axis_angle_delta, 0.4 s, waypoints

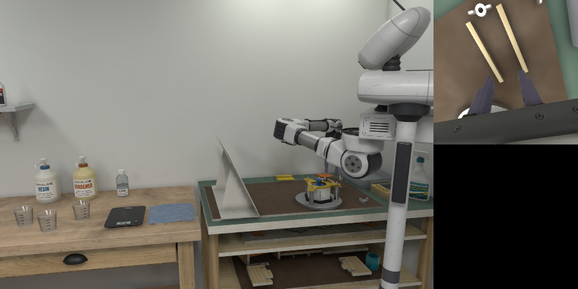R 435 -485 927, 0 2 -100, -90 -43 -1, 39. Base. Camera 89 1214 1416, 50 -84 -21, -86 -51 -3

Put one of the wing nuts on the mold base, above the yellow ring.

position: -2.2 -12.6 -4.3; rotation: -0.32 -0.16 0.93 1.7
base: 0.0 0.0 0.0
